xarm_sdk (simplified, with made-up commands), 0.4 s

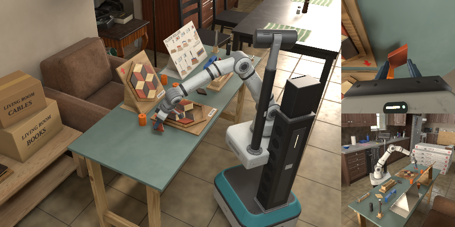R 155 644 71, 28 31 -91, -75 66 -1, 50. Base. Camera -1179 1068 1179, 75 -28 -60, -35 -93 0
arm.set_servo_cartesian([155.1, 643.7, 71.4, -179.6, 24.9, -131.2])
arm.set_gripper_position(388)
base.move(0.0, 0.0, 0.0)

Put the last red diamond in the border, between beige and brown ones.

arm.set_servo_cartesian([192.5, 533.2, 77.7, -179.6, 24.2, -109.5])
arm.set_gripper_position(311)
base.move(0.2, 0.0, 0.0)
